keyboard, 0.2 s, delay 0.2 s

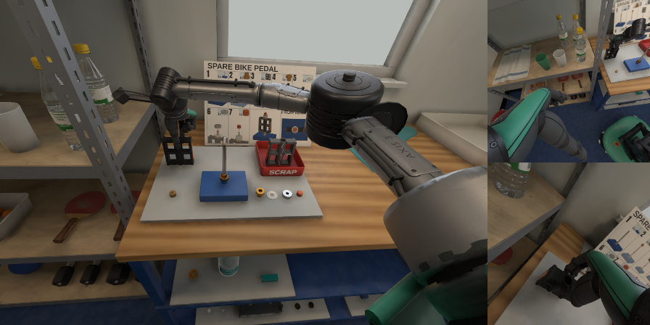R -174 349 517, -1 100 -1, -10 1 100, 16, tips 15 29 124, 24 62 126, 7 58 125, -10 40 61, -20 39 55. L -463 78 46, 40 91 -14, 33 -29 -90, 96, tips 15 12 123, 21 -106 124, 4 -106 125, -13 -107 122, -28 -104 102. Base. Head -28 32. Camera 1287, 4 63 78, 100 -7 0

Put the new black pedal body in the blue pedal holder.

R> r17 x15 ring 0 1 -1 little 0 1 -1
